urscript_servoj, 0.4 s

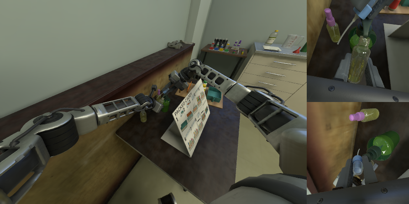R joints 58 46 -47 67 -83 73 -149, 581 -267 168, 28 60 -75, -30 -69 -66, 20. L joints 73 -10 -100 52 -116 26 14, 550 -217 92, 43 -62 -65, -86 -50 -9, 29. Torso joints 397. Base. Head -19 41. Camera 118 -26 528, 71 -25 -66, -33 -95 0
servoj([1.0071, 0.8106, -0.8244, 1.1694, -1.4451, 1.2789, -2.5921]) # right
rq_move(209) # right
servoj([1.2664, -0.1692, -1.7481, 0.9099, -2.0219, 0.4576, 0.2465]) # left
rq_move(188) # left
set_torso([0.397])
set_base([0.000, 0.000, 0.0000])
set_head([-0.3323, 0.7205])

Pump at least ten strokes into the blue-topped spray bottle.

servoj([1.0160, 0.8037, -0.8353, 1.1595, -1.4566, 1.2917, -2.5838]) # right
rq_move(255) # right
servoj([1.3022, -0.1153, -1.7814, 1.0056, -2.0598, 0.4584, 0.3367]) # left
rq_move(255) # left
set_torso([0.396])
